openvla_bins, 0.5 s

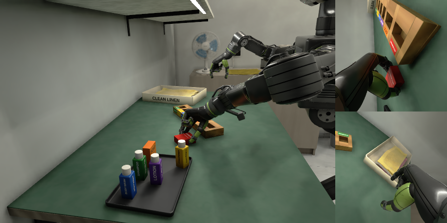R 290 -200 1292, 5 95 32, -93 -7 35, 41, tips 15 8 124, 15 85 125, 6 44 75, -10 40 66, -21 39 59. L 73 95 854, -54 84 5, 37 29 -89, 47, tips 15 -14 124, 24 -76 125, 6 -76 125, -9 -40 59, -21 -40 53. Base. Camera 382, -5 -95 -32

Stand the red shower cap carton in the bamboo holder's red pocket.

128 128 128 128 128 128 109 128 128 128 128 128 128 128 128 128 128 128 128 128 128 128 128 113 123 129 128 127 85 128 128 128 128 128 128 128 128 128 127 126 126 127 127 127 128 128 128
